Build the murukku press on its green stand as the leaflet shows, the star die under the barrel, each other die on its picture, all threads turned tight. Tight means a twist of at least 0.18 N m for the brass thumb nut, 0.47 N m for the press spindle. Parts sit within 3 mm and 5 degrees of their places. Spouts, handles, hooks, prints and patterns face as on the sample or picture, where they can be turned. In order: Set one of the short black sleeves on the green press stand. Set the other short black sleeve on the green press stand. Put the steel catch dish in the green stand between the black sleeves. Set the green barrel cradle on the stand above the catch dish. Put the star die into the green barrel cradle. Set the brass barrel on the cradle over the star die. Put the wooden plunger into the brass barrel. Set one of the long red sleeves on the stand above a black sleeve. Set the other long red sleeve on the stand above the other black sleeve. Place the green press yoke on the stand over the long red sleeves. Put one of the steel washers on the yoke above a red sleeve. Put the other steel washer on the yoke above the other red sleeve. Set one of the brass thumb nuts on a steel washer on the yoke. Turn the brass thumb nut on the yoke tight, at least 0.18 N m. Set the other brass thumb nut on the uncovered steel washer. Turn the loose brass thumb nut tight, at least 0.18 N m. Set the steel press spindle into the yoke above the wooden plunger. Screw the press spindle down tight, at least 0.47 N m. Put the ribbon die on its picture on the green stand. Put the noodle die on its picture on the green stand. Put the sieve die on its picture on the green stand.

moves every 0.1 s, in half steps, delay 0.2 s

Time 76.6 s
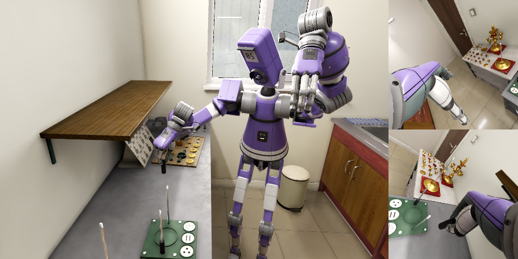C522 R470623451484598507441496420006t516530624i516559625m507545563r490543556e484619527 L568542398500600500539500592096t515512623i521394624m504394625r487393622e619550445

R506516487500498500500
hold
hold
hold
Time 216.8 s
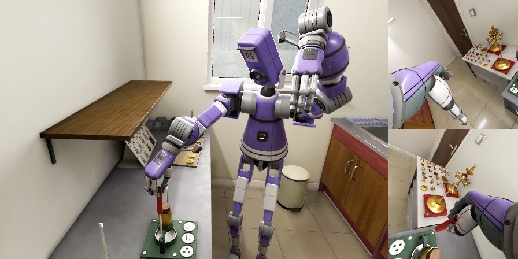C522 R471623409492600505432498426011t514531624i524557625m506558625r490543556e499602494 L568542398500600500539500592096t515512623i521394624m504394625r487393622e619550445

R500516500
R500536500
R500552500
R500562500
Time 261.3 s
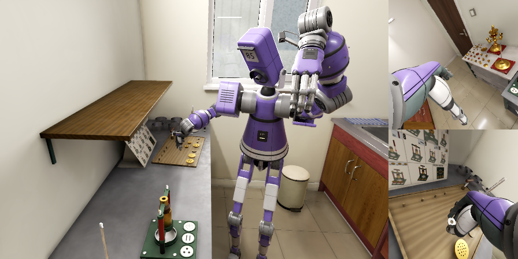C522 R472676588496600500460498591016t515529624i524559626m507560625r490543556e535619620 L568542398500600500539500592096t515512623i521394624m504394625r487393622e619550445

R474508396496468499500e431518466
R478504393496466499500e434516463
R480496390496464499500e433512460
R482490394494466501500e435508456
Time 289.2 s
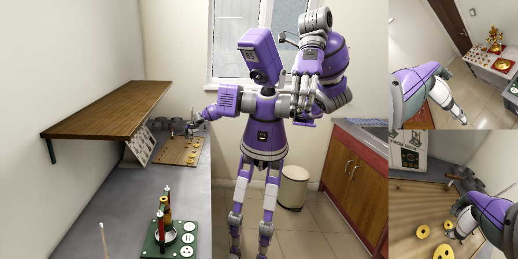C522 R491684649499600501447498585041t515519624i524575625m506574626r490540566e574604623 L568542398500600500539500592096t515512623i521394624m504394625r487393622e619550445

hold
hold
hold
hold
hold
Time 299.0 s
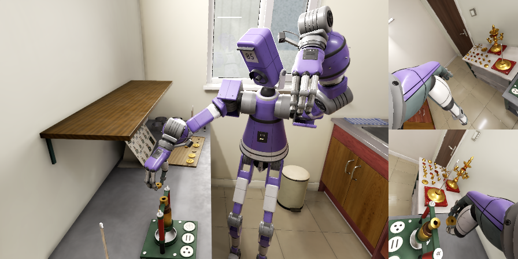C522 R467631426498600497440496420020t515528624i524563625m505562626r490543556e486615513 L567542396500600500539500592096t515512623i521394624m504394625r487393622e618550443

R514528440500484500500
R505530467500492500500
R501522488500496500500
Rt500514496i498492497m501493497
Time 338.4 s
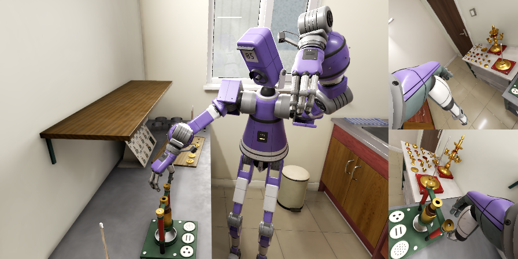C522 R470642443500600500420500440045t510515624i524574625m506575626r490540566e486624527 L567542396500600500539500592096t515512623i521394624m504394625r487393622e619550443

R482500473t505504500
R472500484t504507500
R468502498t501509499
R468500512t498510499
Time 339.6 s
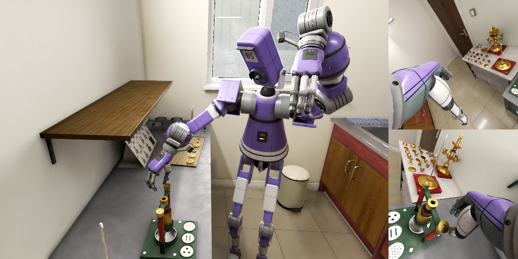C522 R468642445500600500420500440038t508522623i524574625m506575626r490540566e485624529 L567542396500600500539500592096t515512623i521394624m504394625r487393622e618550443

R512500472t507497501
R497502469t508501501
R482500473t507504500
R473500487t505507500
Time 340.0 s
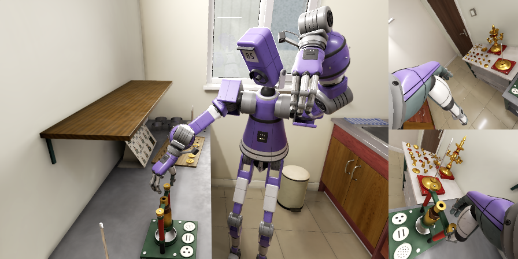C522 R470642439500600500420500440049t512510625i524574625m506575626r490540566e487624523 L567542396500600500539500592096t515512623i521394624m504394625r487393622e619550443

R468502498t502509500
R469502513t498510499
R475502527t494509499
R484502535
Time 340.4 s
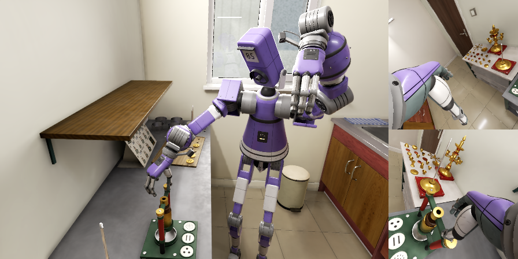C522 R466642437500600500420500440042t525518625i524574625m506575626r490540566e486623522 L567542396500600500539500592096t515512623i521394624m504394625r487393622e619550443

R499502538t489498500e485500536
R518502531t490493501
R530502520t492489502
R534502503t497488502
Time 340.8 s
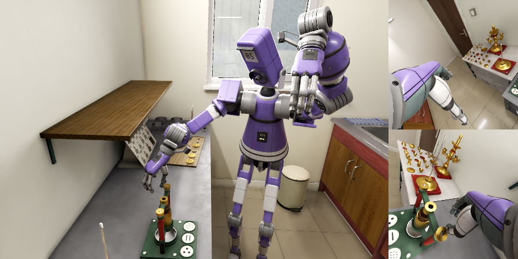C522 R465642444500600499420499440032t512528623i524574625m506575626r490540566e484623529 L567542396500600500539500592096t515512623i521394624m504394625r487393622e618550443

R532502492t501488501
R523502491t505491501
Rt507496501
Rt506499501
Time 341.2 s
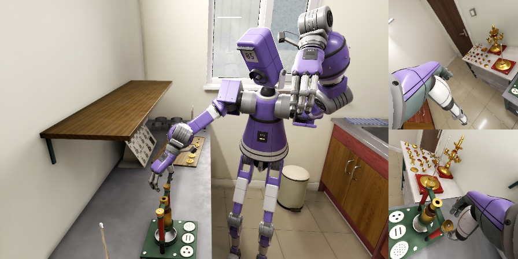C522 R470642443500600500420500440045t509515624i524574625m506575626r490540566e485624528 L567542396500600500539500592096t515512623i521394624m504394625r487393622e619550443

Rt503503500
Rt502505500
hold
R499502497
R502502487t500503500
R502500475t500504499
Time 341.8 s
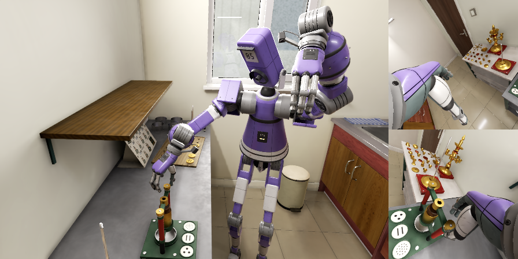C522 R470642443500600500420500440043t515516625i524574625m506575626r490540566e485624528 L567542396500600500539500592096t515512623i521394624m504394625r487393622e619550443

R494500469
R483500472t502508499
R472500484t501510499
R466500497t499510499
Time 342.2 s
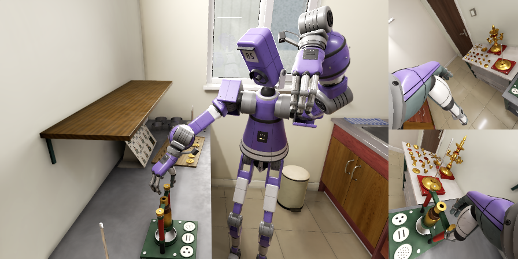C522 R470643438500600500420500440046t517514625i524574625m506575626r490540566e487623523 L567542396500600500539500592096t515512623i521394624m504394625r487393622e619550443

R468500512t497507499
R473500525t494505499
R490502532t493500500
R504502534t494497501
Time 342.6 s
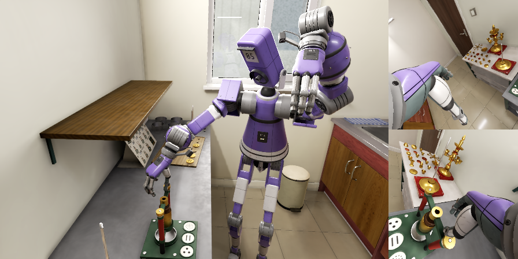C522 R464642438500600500420500440034t519525623i524574625m506575626r490540566e485622524 L567542396500600500539500592096t515512623i521394624m504394625r487393622e619550443

R518502527t495493501
R528502516t498490502
R533502501t500490502
R531500490t503490501
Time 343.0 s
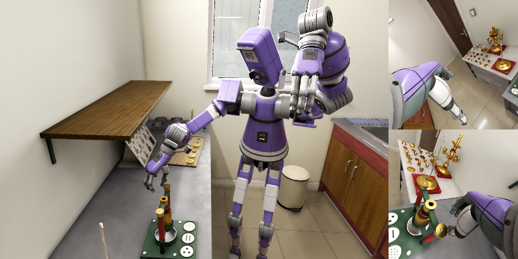C522 R465643445500600500420500440033t511526623i524574625m506575626r490540566e484624530 L567542396500600500539500592096t515512623i521394624m504394625r487393622e618550443

R519498489t505493501
Rt506497500
Rt505500500
Rt502503500
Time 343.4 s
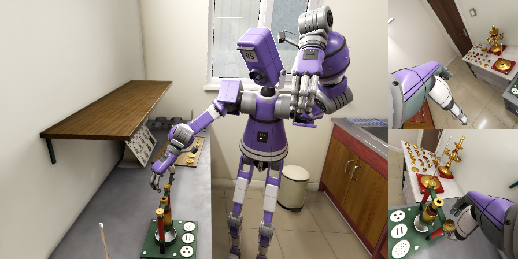C522 R470643443500600500420500440045t514515625i524574625m506575626r490540566e486625528 L567542396500600500539500592096t515512623i521394624m504394625r487393622e619550443

R499500497t500504500
R503502485
R503504473
R494504469t501505500
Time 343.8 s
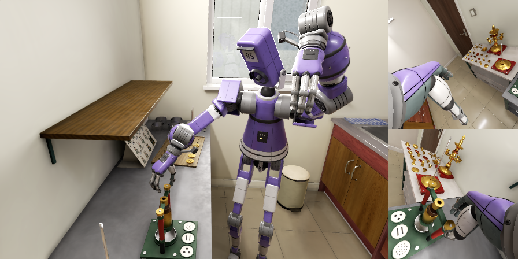C522 R471643442500600500420500440045t514515625i524574625m506575626r490540566e486625527 L567542396500600500539500592096t515512623i521394624m504394625r487393622e619550443

R482502473t501506499
R471500483t500508499
R463500494t499509499
R459500511t496507499
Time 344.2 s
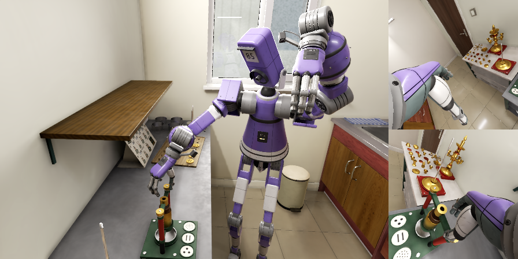C522 R468643437500600500420500440044t518516625i524574625m506575626r490540566e487624522 L567542396500600500539500592096t515512623i521394624m504394625r487393622e619550443

R461500526t494504499
R479500542t494500500e481496543
R499500548t499497501
R524500533t501496501
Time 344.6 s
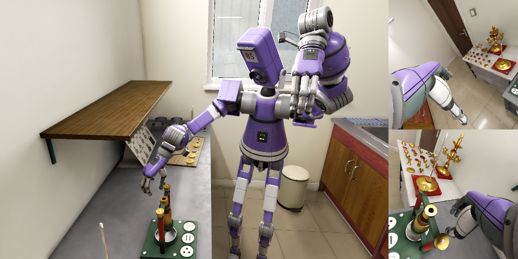C522 R461643442500600500420500440036t514524624i524574625m506575626r490540566e484622527 L567542396500600500539500592096t515512623i521394624m504394625r487393622e618550443

R542502513t502496500
R542500492t501498500
R531500480
R517500482
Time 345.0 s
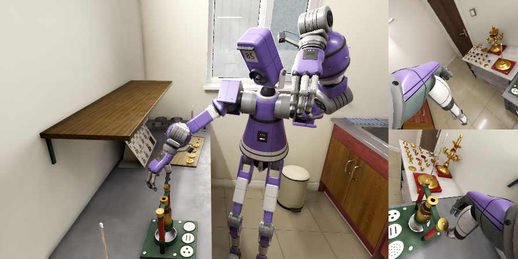C522 R469643445500600500420500440042t513518624i524574625m506575626r490540566e484624530 L567542396500600500539500592096t515512623i521394624m504394625r487393622e619550443

hold
Rt504503500
R499500497t505503500
R501500496t505504500
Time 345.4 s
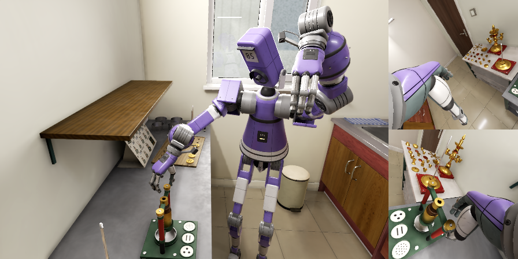C522 R470643444500600500420500440043t513516624i524574625m506575626r490540566e485624528 L567542396500600500539500592096t515512623i521394624m504394625r487393622e619550443

R503500485
R503500473t503505500
R494500469
R482500473t502507499
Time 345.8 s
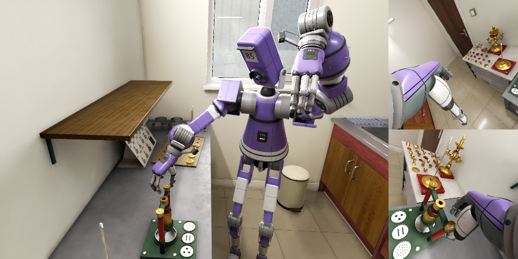C522 R471643441500600500420500440044t516516625i524574625m506575626r490540566e486624525 L567542396500600500539500592096t515512623i521394624m504394625r487393622e619550443

R471500483
R462498492t499509499
R460500509t496507499
R461500526t495504500
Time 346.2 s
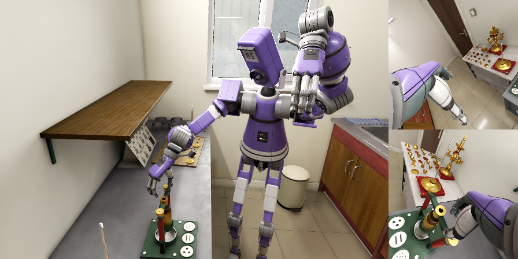C522 R465643437500600500420500440037t519522624i524574625m506575626r490540566e487623522 L567542396500600500539500592096t515512623i521394624m504394625r487393622e619550443

R480500540t496499500
R500500546t498496501
R524500533t499495501
R540500512t500496500
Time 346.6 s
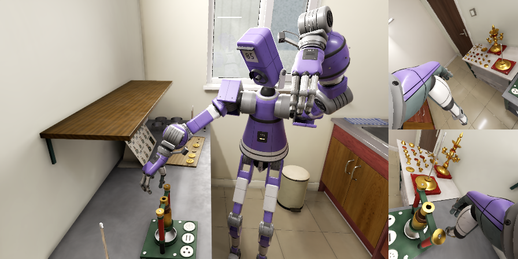C522 R462643444500600500420500440037t515523624i524574625m506575626r490540566e484623530 L567542396500600500539500592096t515512623i521394624m504394625r487393622e619550443

R542500492
R531502480
R517500482
Rt504502500
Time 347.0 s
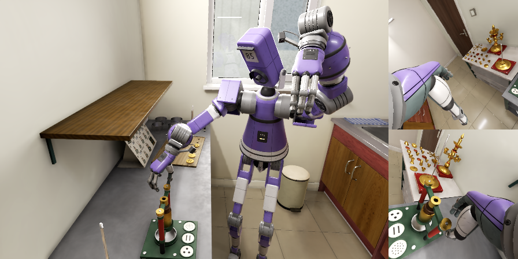C522 R470643444500600500420500440043t511517624i524574625m506575626r490540566e485625529 L567542396500600500539500592096t515512623i521394624m504394625r487393622e619550443

hold
Rt507503501
R502500494
R504500483t508504500
R506500473t509505500
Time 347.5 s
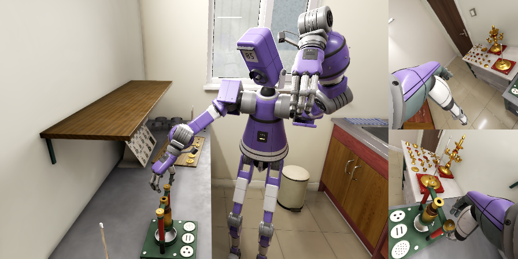C522 R470643443500600500420500440044t511516625i524574625m506575626r490540566e486625528 L567542397500600500539500592096t515512623i521394624m504394625r487393622e619550443

R496500466e503490473
R483500467t510509500
R472500481t504509499
R466500494t500506499
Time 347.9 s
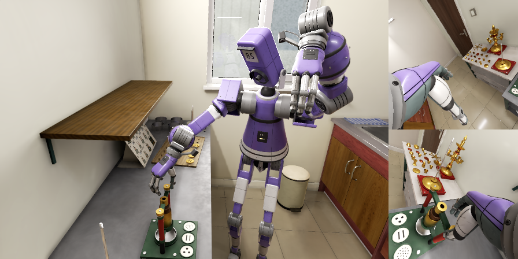C522 R469643437500600500420500440040t521520625i524574625m506575626r490540566e487623523 L567542396500600500539500592096t515512623i521394624m504394625r487393622e619550443

R462498510t498503499
R466498523t495498500
R482500538t495496501
R500500546t496496501
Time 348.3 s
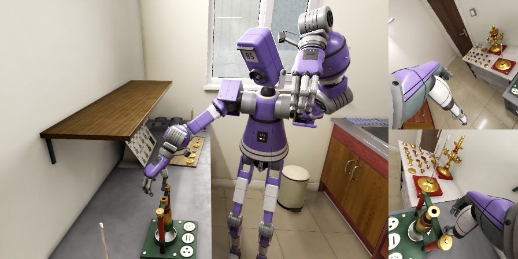C522 R462643439500600500420500440037t519523624i524574625m506575626r490540566e485622525 L567542396500600500539500592096t515512623i521394624m504394625r487393622e619550443

R525500534
R542500513t499499500
R540500491
R532502478
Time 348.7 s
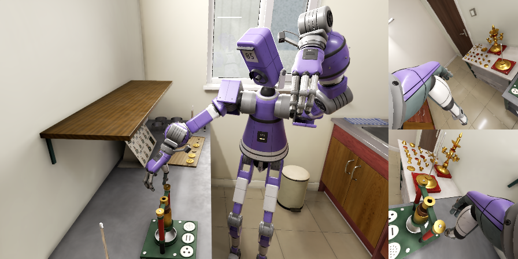C522 R467643446500600500420499440041t515519625i524574625m506575626r490540566e484624531 L567542396500600500539500592096t515512623i521394624m504394625r487393622e619550443

R517500482
Rt507499500
Rt511499500
Rt513500501
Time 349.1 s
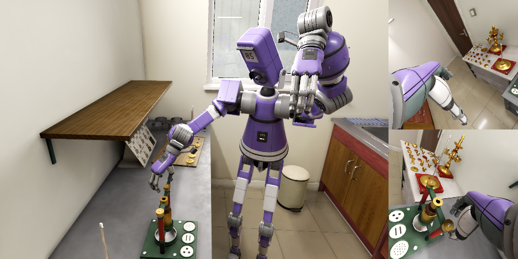C522 R469643444500600500420500440041t507519624i524574625m506575626r490540566e485624528 L567542397500600500539500592096t515512623i521394624m504394625r487393622e618550443

R505500496t509501501i500499501m500498500
R508500506t502508499i500498500m500497499r500500499
R515500513500494500500t500517497i499494499m500493498r500500497
R512500511500464500500t500523495i499490498m500490497
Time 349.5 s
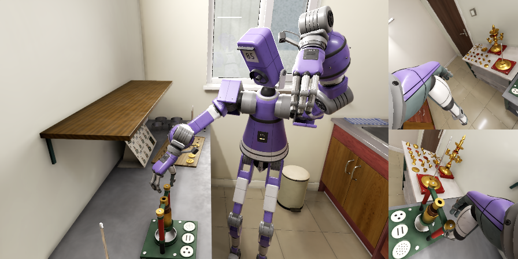C522 R471643444500600500420500439040t517518625i524574626m506573625r490540566e485625528 L567542396500600500539500592096t515512623i521394624m504394625r487393622e619550443

R505500503500430500500t499496501i500502501m500502501r500500501
R497500501500414500500t498490502i501505501
R497500501500410500500t497488502i501505501m501506502
R498500499500410500500t499496500m500502500
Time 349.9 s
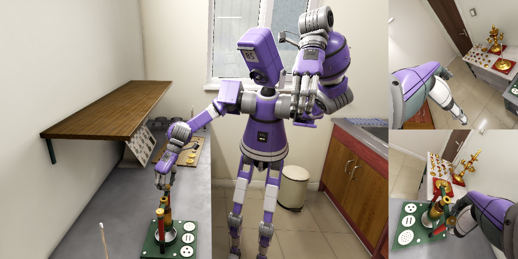C522 R473643445499600501461500408036t515521625i524572626m506572625r490540565e482623537 L567542396500600500539500592096t515512623i521394624m504394625r487393622e619550443

R498498499498418499500
R498500499498450499500t500502500
R498504499498482499500
R500506500
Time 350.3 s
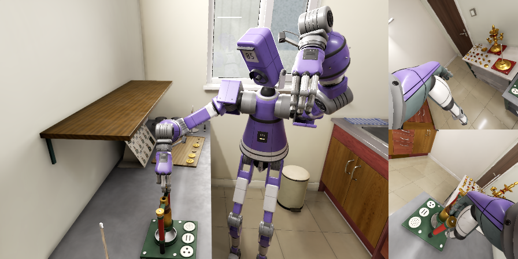C522 R473643445499600500507500400039t515520624i524573626m506574625r490540566e479619538 L567542396500600500539500592096t515512623i521394624m504394625r487393622e619550443

hold
hold
Rt500504499i500496499m500498500
Rt500506499i500494499m500495500
Rt500505500i500495500
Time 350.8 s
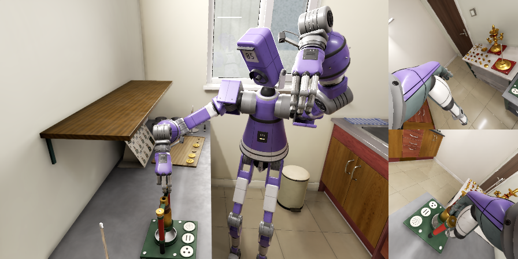C522 R473644445500600500509500400038t515521625i524573626m506574625r490540566e479619539 L567542396500600500539500592096t515512623i521394624m504394625r487393622e619550443

Rt500503500i500496500m500495500
Rt500503500i500496500m500495500
Rt500504500i500495500m500495500
Rm501500500
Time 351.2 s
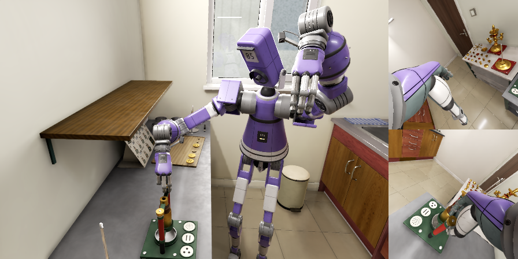C522 R473644445500600500508500400025t515527624i524566625m506567625r490540566e479619539 L567542396500600500539500592096t515512623i521394624m504394625r487393622e619550443

Rt501506498i499498499m500497498
Rt502521493i498491497m500490496r500500498
Rt504532486i497485494m499484493r500500497
R500498500500504500500t503525491i498488496m499487495
R500498500500528500500t503526491i498487496m499486495r500500497
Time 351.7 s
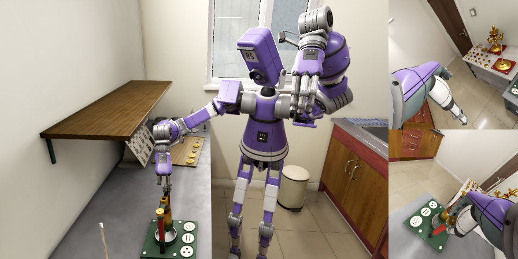C522 R473644445500600500508500400020t515530624i524564625m506565625r490541564e479619539 L567542396500600500539500592096t515512623i521394624m504394625r487393622e619550443

R500498500500552500500t503529488i498485495m500485494r500500497
R498500499500562500500t505533486i498484494m500483493
R498500499500564500500t507535484i497483494m500481492r500500497
R497498501500566500500t509536484
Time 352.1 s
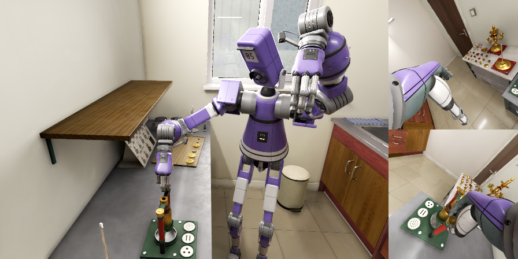C522 R473644445500600500483500401019t512530624i524563625m506565625r490541561e480621539 L567542396500600500539500592096t515512623i521394624m504394625r487393622e619550443

R497500501500566500500t510535484m498481491r500501497
R497500501502564501500t512535484m497480491
R497500501502564501500
R496500502500566500500t514535484i496483493m500481491r499501499
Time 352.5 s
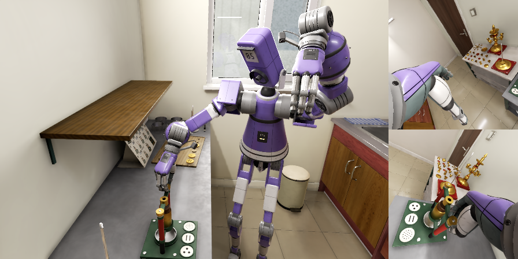C522 R473644445500600499439500421018t509531623i524562625m506565625r490541557e483624534 L567542396500600500539500592096t515512623i521394624m504394625r487393622e619550443

R498498503500562500500
R498498503502540501500t516535483r500501499
hold
Rt518536483r500501500
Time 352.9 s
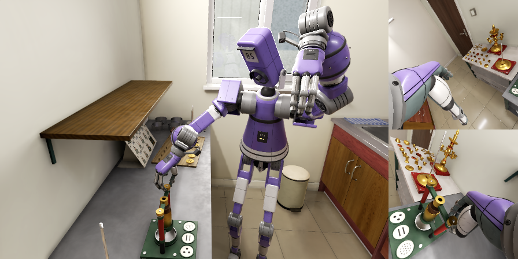C522 R473644445500600499410500455017t507531623i524562625m507565625r489542556e488626525 L567542396500600500539500592096t515512623i521394624m504394625r487393622e619550443

hold
Rt515527490i498487496m498485494
Rt505510498i499496499m499495498
Rt500499500i500501500m501500500r500499500
Rt500499500i499501500m501501500
Rt500499500i499502500m500502500
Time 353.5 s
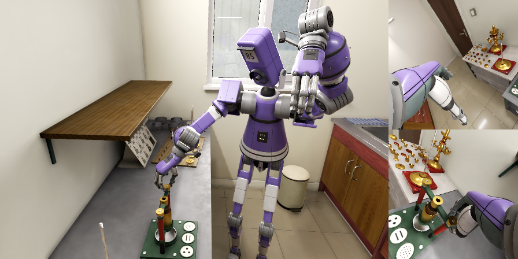C522 R473644445499600500409499458020t507530623i525563625m507566625r490543556e488626525 L567542396500600500539500592096t515512623i521394624m504394625r487393622e619550443

Rt500498500i499502500m500502500
Rt501494500i500505500m500505500r500500501
Rt504492501i500509500m500507500r500499505
Rt506494501m499504500
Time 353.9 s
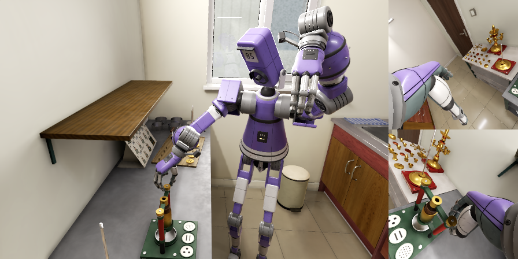C522 R473644445499600500409499458025t507527623i524566625m507568626r490542556e488626525 L567542396500600500539500592096t515512623i521394624m504394625r487393622e619550443

Ri500503500r500499505
Rt503499500r500499505
Rt502500500r500499505
hold
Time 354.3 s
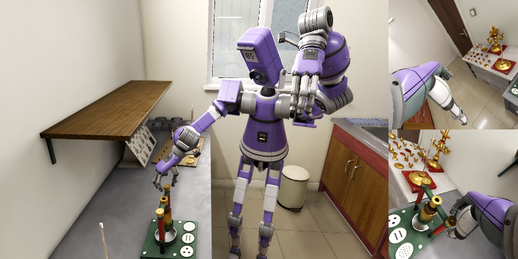C522 R473644445499600500409500458038t513521624i524574625m506573626r490541562e488626525 L567542396500600500539500592096t515512623i521394624m504394625r487393622e619550443

hold
R500488500e494490498
R499478504
R493478517498500499500
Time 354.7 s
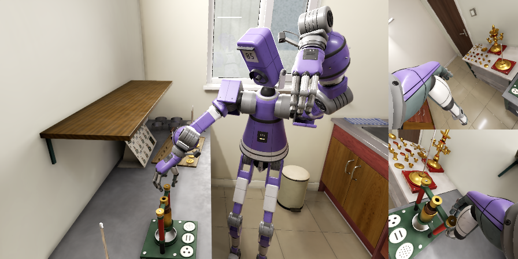C522 R473643445500600500409500458038t515521624i524573625m506573626r490540566e487626525 L567542396500600500539500592096t515512623i521394624m504394625r487393622e619550443

R488486535
R478494562499500497500
R470500584498500496500
R465502599496500495500
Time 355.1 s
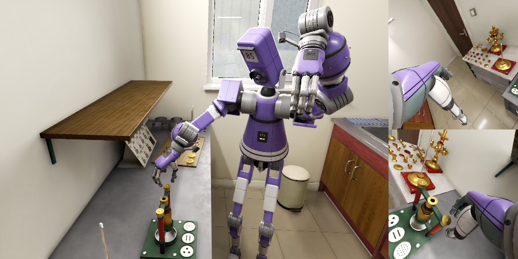C522 R471640451500600499409500458038t515521624i524573625m506573626r490540566e484625532 L567542396500600500539500592096t515512623i521394624m504394625r487393622e619550443

R464504604
R464506601498500496500
R466508600498500496500
R468508601498500496500
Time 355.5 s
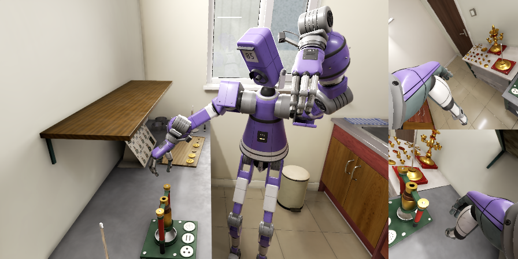C522 R463640472503600497409501458037t515521624i524573625m506573626r490540566e480622557 L567542396500600500539500592096t515512623i521394624m504394625r487393622e619550443

R469508600498502496500
R468510601
R470512605501504498500
R476512604500506500500
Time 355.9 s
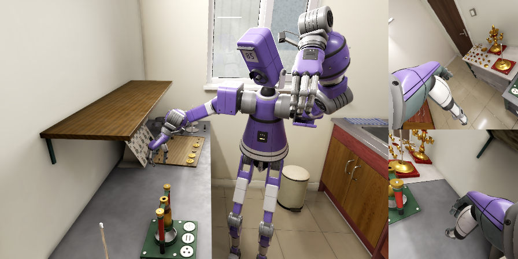C522 R456642497506600494409503458037t515521624i524573625m506573626r490540566e486621581 L567542396500600500539500592096t515512623i521394624m504394625r487393622e619550443

R481512608502508501500
R487514609503508502500
R490514609501508503500
R491512607499508504500
